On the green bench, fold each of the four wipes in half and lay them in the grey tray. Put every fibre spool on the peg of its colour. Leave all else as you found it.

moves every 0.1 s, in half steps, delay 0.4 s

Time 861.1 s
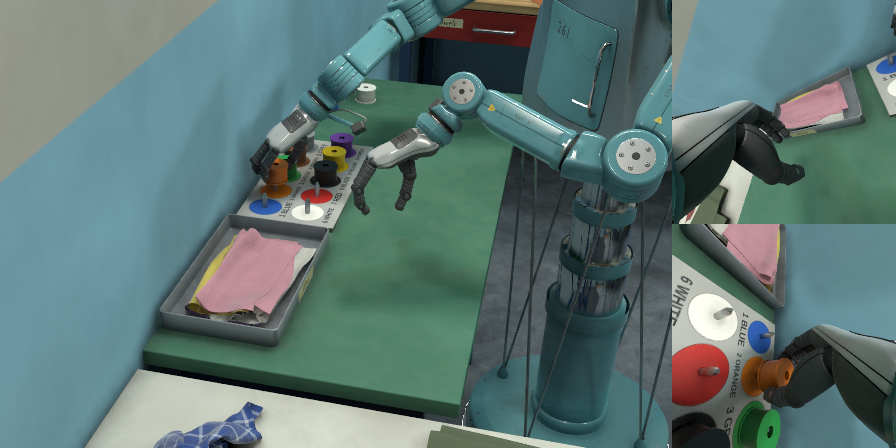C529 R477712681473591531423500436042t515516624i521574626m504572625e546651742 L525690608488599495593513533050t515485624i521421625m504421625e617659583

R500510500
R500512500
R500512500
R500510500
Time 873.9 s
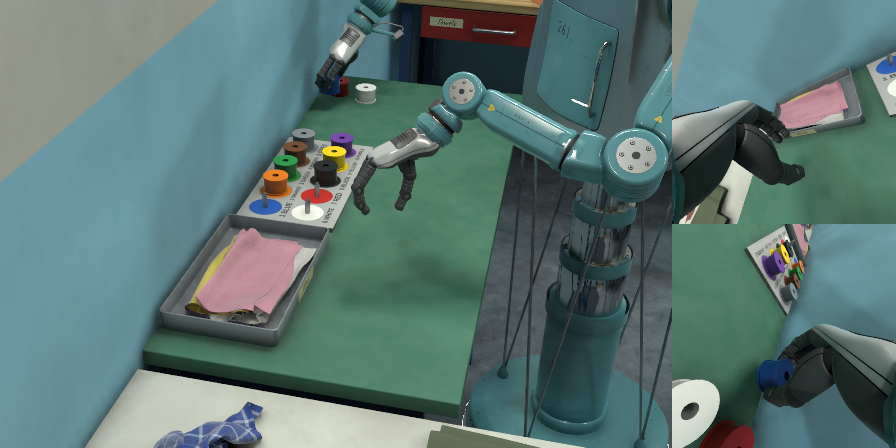C529 R503710794464591520452500412042t516517625i521574625m504574625e577612806 L525690608488599495593513533050t515485624i521421625m504421625e617659583

R499496422499520502500
R499496422499520502500
R502494421500520500500
R501494423500520500500
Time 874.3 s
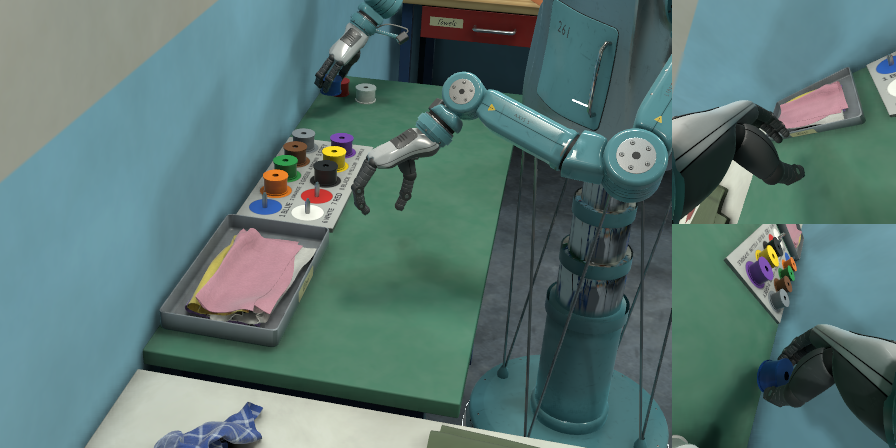C529 R504707782467591524442500418042t515517625i521574625m504574625e578609807 L525690608488599495593513533050t515485624i521421625m504421625e617659583

R496496423500518500500
R492498423500512500500e476552480
R485498424500506500500
R480502429
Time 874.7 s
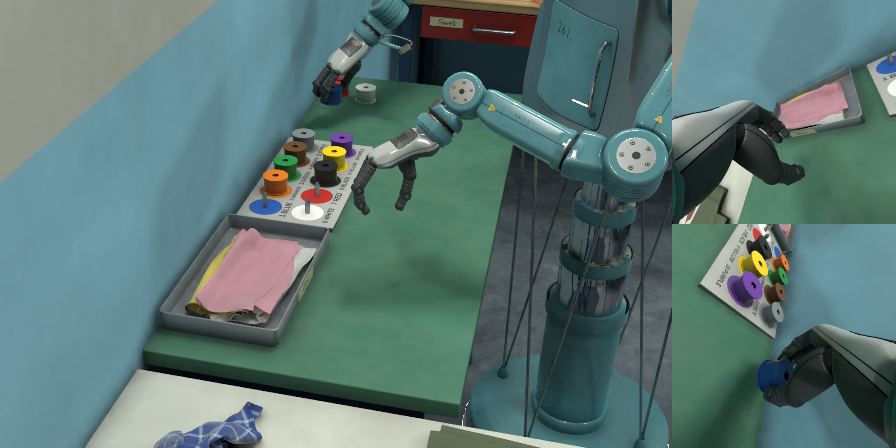C529 R504706765470591528431500428042t515517625i521574625m504574625e575613805 L525690608488599495593513533050t515485624i521421625m504421625e617659583

R474498428
R474502428500498500500
R475500426t499511498m501496499
R475500426
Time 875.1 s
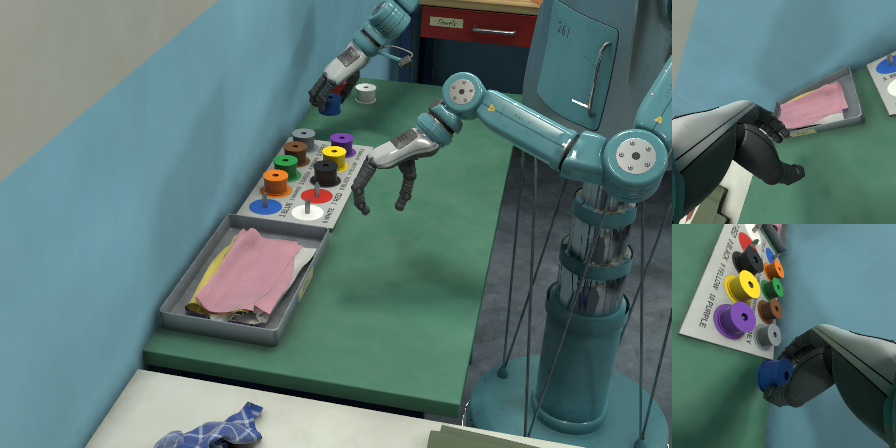C529 R503705749474591531424500435042t515517625i521574625m504574625e570624801 L525690608488599495593513533050t515485624i521421625m504421625e617659583

R475500426499498502500
R475500426
R475500426500498500500
R474500428e466524442
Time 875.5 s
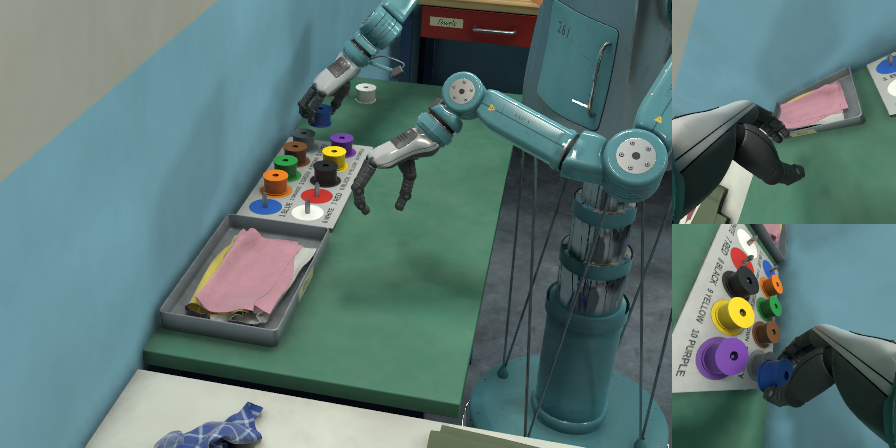C529 R497705734473591531425500434042t515517625i521574625m504574625e563634793 L525690608488599495593513534050t515485624i521421625m504421625e617659583

R476502429500496500500
R477500427
R477500427
R475500426
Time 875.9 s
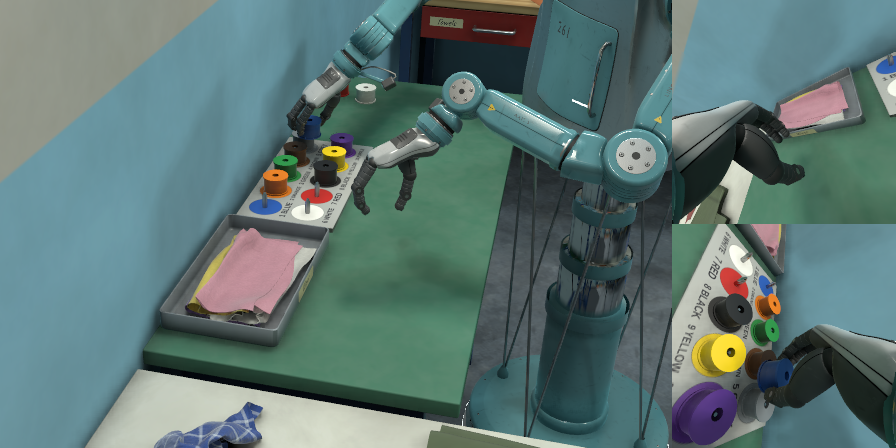C529 R492705718473591531425500434042t514517624i521574625m504574625e557643781 L525690608488599495593513533050t515485624i521421625m504421625e617659583

R475502426499498502500t502511498m500496499
R475500426
R476500429500498500500
R476500429500498500500
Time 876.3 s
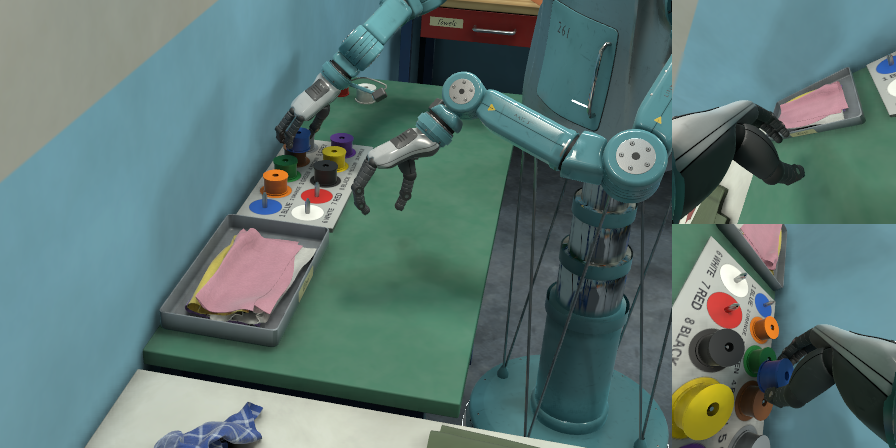C529 R487706702473591530426500432042t514517624i521574625m504574625e550647768 L525690608488599495593513534050t515485624i521421625m504421625e617659583

R477502432
R479500437499498502500
R481500442
R484506450500498500500
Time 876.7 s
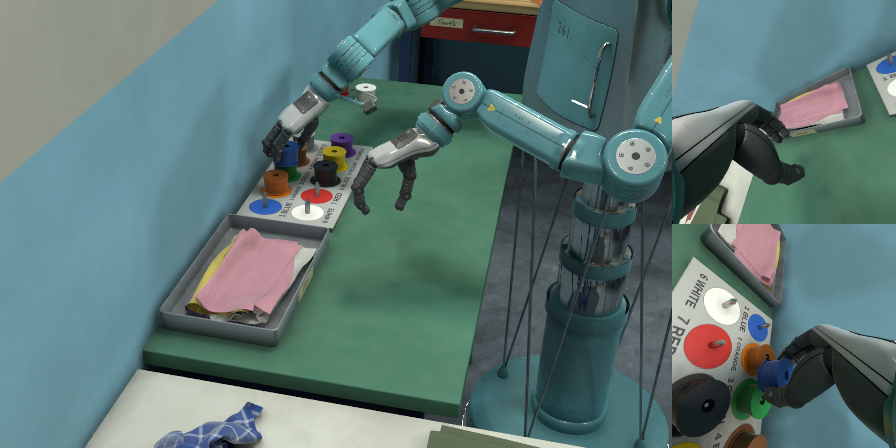C529 R481706687472591530427500432042t515517624i521574625m504574625e546650752 L525690608488599495593513533050t515485624i521421625m504421625e617659583

R486510460
R489514468
R490512473
R493510481
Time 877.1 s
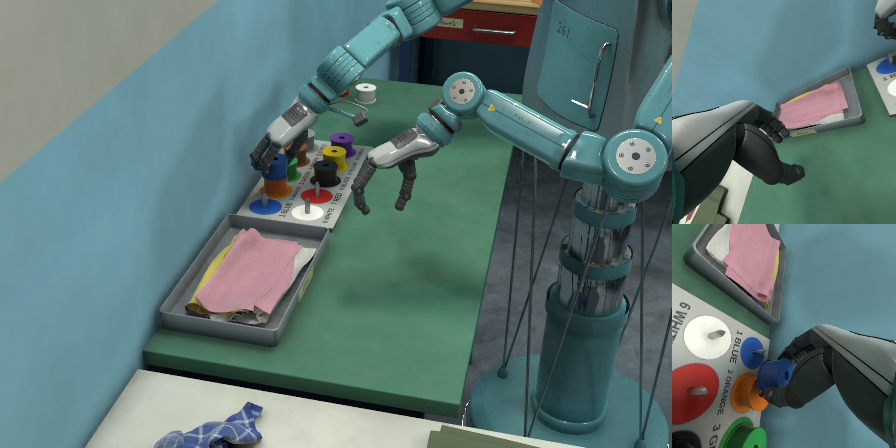C529 R477706673472591530428500431042t515517624i521574625m504574625e544650737 L525690608488599495593513533050t515485624i521421625m504421625e617659583

R496506489
hold
hold
R500500500
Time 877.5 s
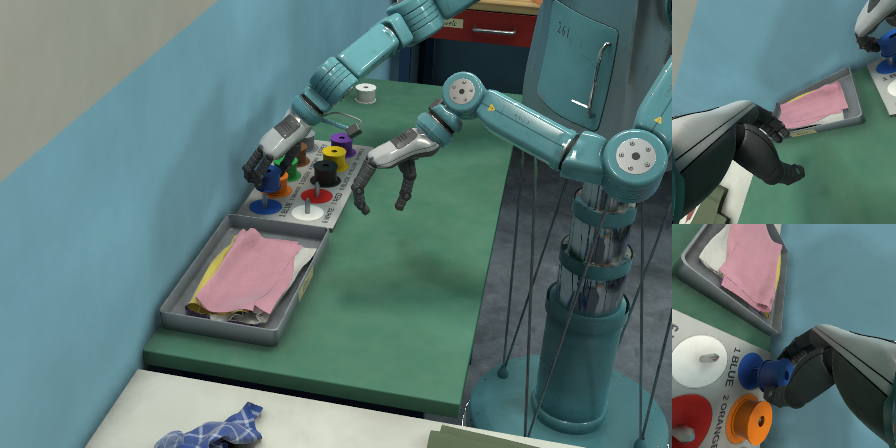C529 R474708666472591530428501430042t515517624i521574625m504574625e545649727 L525690608488599495593513533050t515485624i521421625m504421625e617659583

R498504499
R496506500
R496508500
R498510499
R501512498
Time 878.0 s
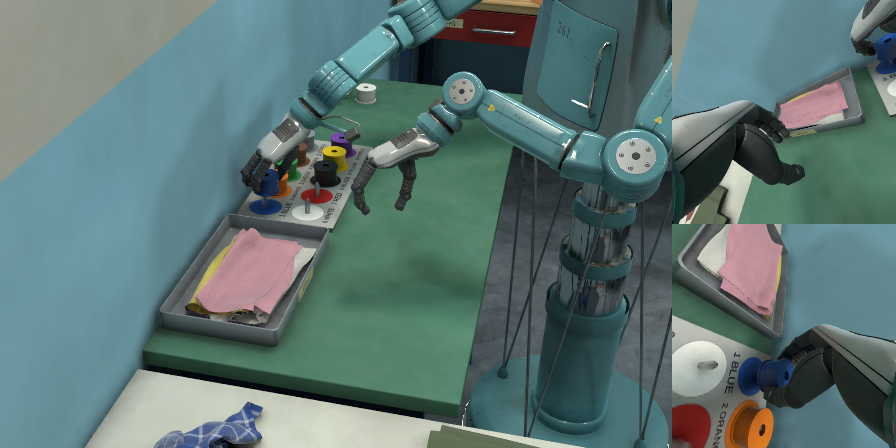C529 R473709664472591530428500430042t515517624i521574625m504574625e545649725 L525690608488599495593513533050t515485624i521421625m504421625e617659583

R500512500
R500512500
R502512501
R502512501
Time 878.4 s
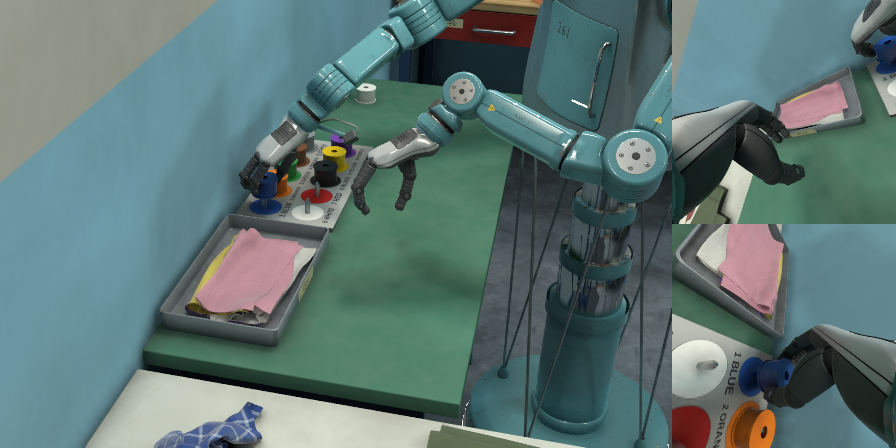C529 R473711664472591529428500430042t515517624i521574625m504574625e545649724 L525690608488599495593513533050t515485624i521421625m504421625e617659583

R500510500
R500510500
R500512500
R500512500
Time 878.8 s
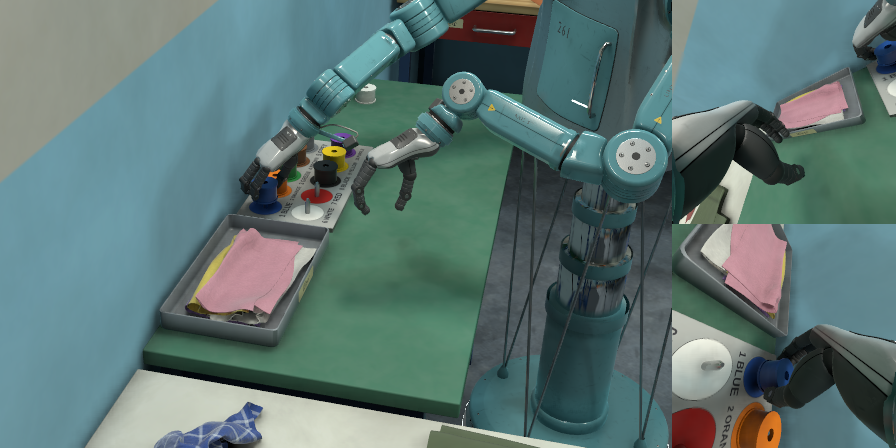C529 R473714664472591530428500430042t515517624i521574625m504574625e546650723 L525690608488599495593513533050t515485624i521421625m504421625e617659583

R500510500
R499510502
R498508499
hold
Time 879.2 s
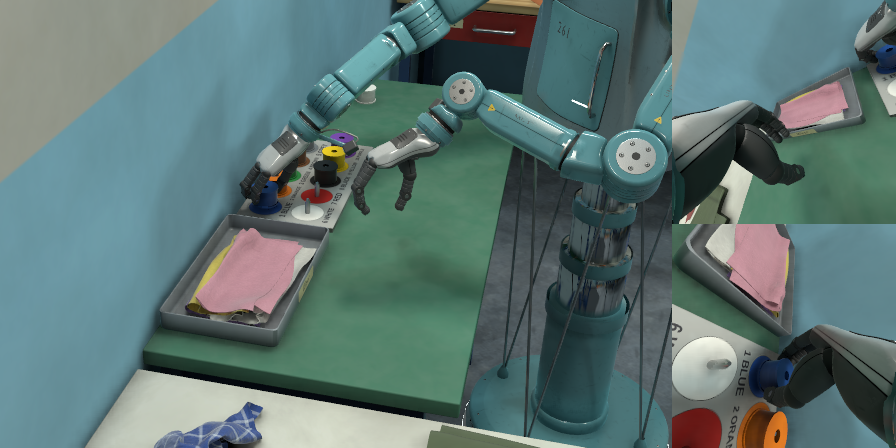C529 R473716664472591530428500430042t515517624i521574625m504574625e547651721 L525690608488599495593513533050t515485624i521421625m504421625e617659583

R500502500
hold
hold
Rt500507500i500496500m500498500
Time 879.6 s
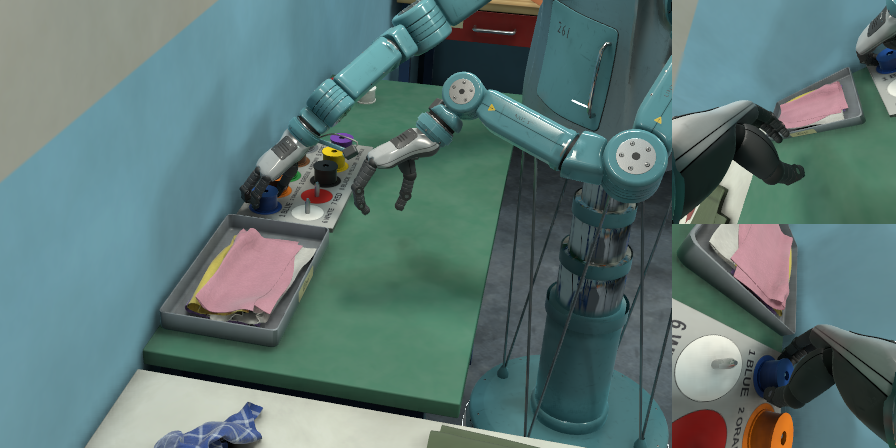C529 R473718664472591529428500430042t515517624i521574625m504574625e547651720 L525690608488599495593513533050t515485624i521421625m504421625e617659583

Rt500501500i500499500m500499500
Rt500499500i500501500m500501500
Rt500499500i500502500m500502500
Rt500498500i500502500m500502500
Rt500497500i500502500m500503500
Rt500494500i500507500m500507500
Rt500497500
hold
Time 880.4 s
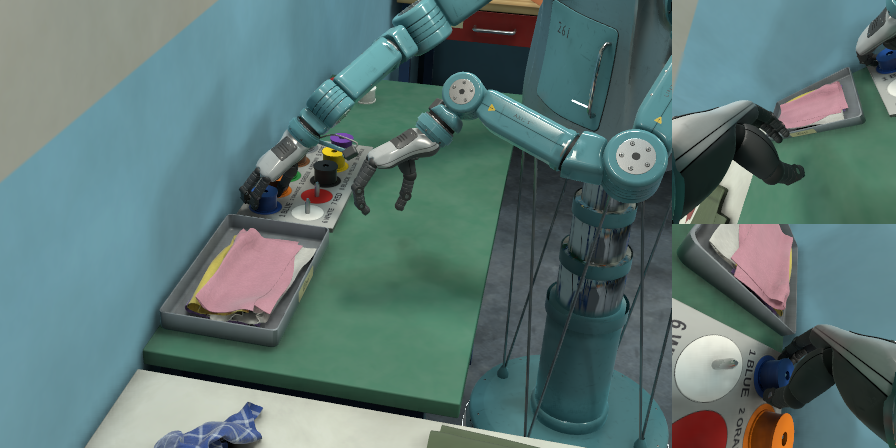C529 R473719664472591529428500430046t515515624i521576626m504575625e547651720 L525690608488599495593513533050t515485624i521421625m504421625e617659583

hold
Rm500501500
hold
hold
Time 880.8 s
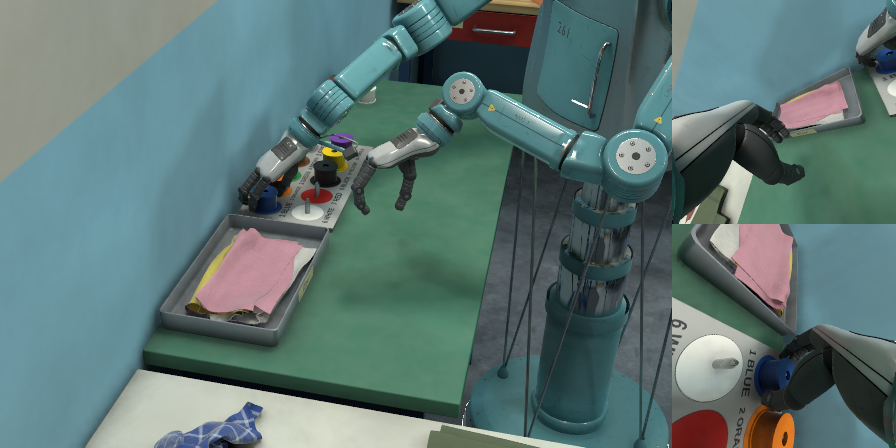C529 R473719664472591530428500430057t515510624i521582626m504582626e548651720 L525690608488599495593513533050t515485624i521421625m504421625e617659583

hold
R500492500
R500482500
R500474500
R500468500t500499500i500501500
R499462502
R502460505m500501500
R508466521
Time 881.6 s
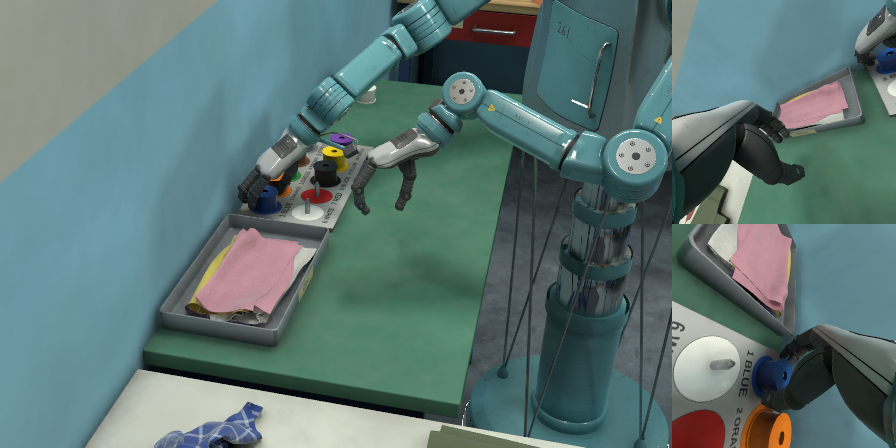C529 R473717664472591529428500430057t515511624i521583626m504583625e547651721 L525690608488599495593513533050t515485624i521421625m504421625e617659583

R513478537
R520490556
R524496567i500501500m500501500
R527498575e506502587
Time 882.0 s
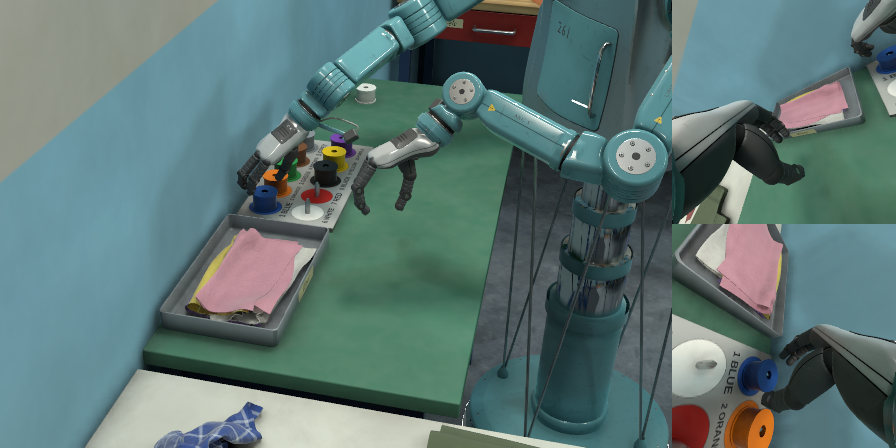C529 R473709665471591529428500430059t515510624i521584626m504583625e545649725 L525690608488599495593513533050t515485624i521421625m504421625e617659583

R528500577
R528500577
R528500577500498500500t500499500
R526498576
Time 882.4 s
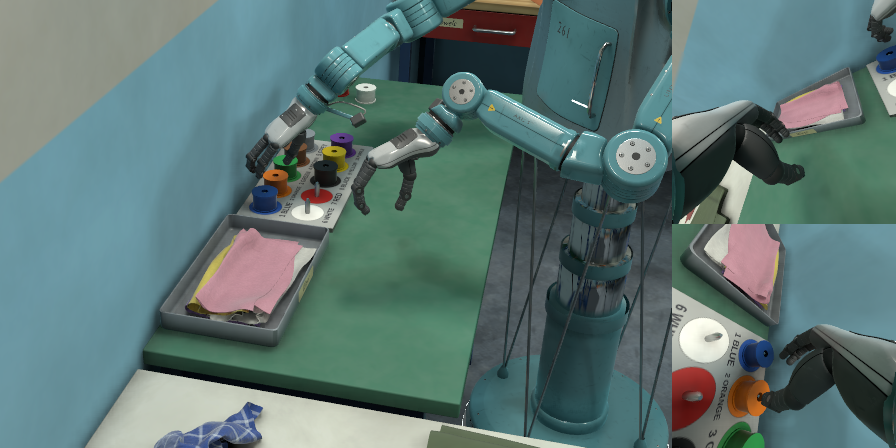C529 R477706675471591529428500430059t515510624i521584626m504584625e545651740 L525690608488599495593513533050t515485624i521421625m504421625e617659583

R528500577i500501500
R528500577501500498500
R528500577
R528498577
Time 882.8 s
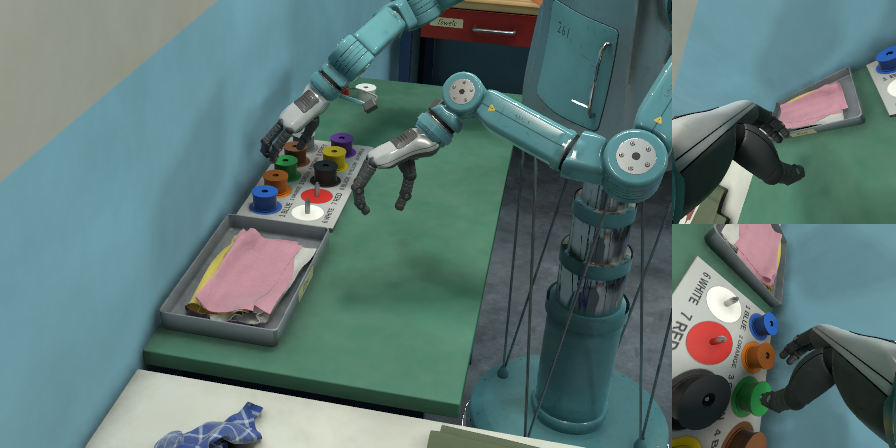C529 R483706692471591529429500430060t515510624i521584626m504585625e548650758 L525690608488599495593513533050t515485624i521421625m504421625e617659583

R528500577t500499500m500501500
R526500576
R526498576500498500500m500501500
R528498577
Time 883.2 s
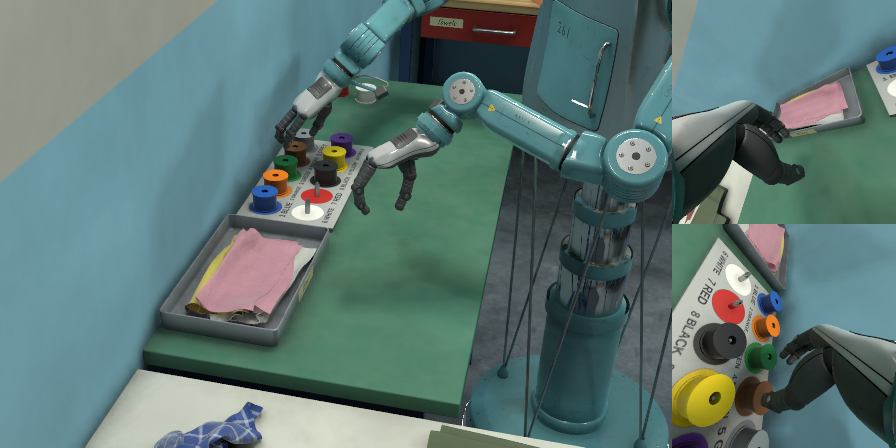C529 R489705708471591529429500429061t515509624i521585626m504585625e554647774 L525690608488599495593513533050t515485624i521421625m504421625e617659583

R528500577
R523500577
R521500578501498498500
R515502580
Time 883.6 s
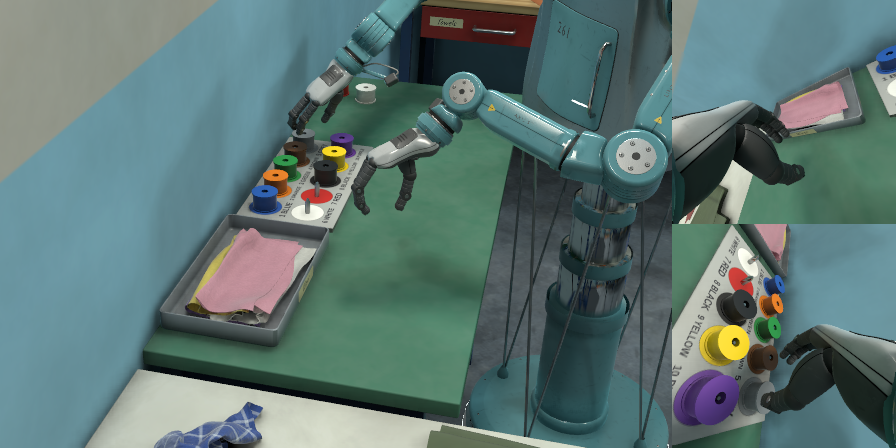C529 R494705725471591529430500429062t515508624i521585626m504585625e561639788 L525690608488599495593513533050t515485624i521421625m504421625e617659583

R513502581500496500500t500499500i500501500
R512502583
R512502583500496500500
R513502581
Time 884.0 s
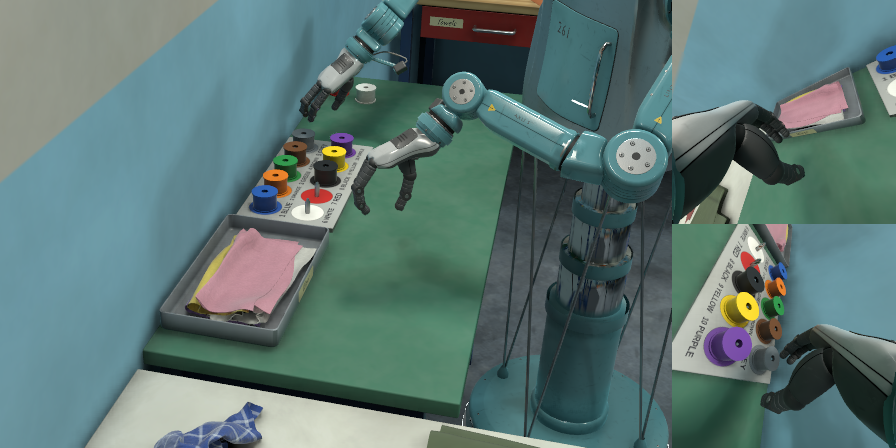C529 R500705741471591529430500428062t515508624i521585626m504586625e568629798 L525690608488599495593513533050t515485624i521421625m504421625e617659583

R513502581500496500500
R511502580500496500500
R509502579500496500500
R509502566
